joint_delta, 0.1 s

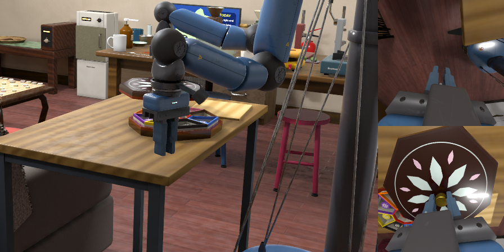R joints -8 19 89 0 -108 6, 542 -153 115, 0 -1 -100, 3 -100 1, 29. L joints 58 5 105 0 -110 -86, 280 540 100, 0 0 -100, -47 -88 0, 16. Torso joints 681. Base. Camera -121 1678 480, 28 -92 -26, -95 -30 5

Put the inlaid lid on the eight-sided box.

R444472542505485567472 L501500500500500500500 B500500500
